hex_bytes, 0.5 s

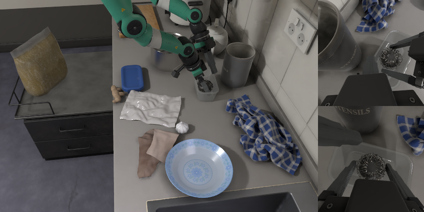R 203 775 876, 44 89 10, 22 0 -98, 77. L 242 724 922, 38 79 -47, -78 0 -63, 0. Base. Camera 799, 0 72 70, 100 0 0

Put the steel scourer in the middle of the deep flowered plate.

7F48098058008008001EA800800800800800800FF6800800800
